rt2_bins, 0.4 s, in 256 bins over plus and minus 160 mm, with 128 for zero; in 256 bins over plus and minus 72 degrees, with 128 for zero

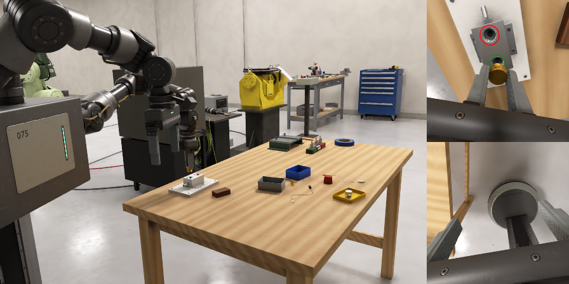R 452 70 316, 0 0 -100, 0 -100 0, 110. L 300 608 108, 0 0 -100, 66 -75 0, 25. Base. Camera 837 -740 553, -29 93 -23, 96 29 -4

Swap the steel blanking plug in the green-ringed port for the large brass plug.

0 128 128 128 128 128 128 0 128 128 126 128 128 128 255 128 128 128
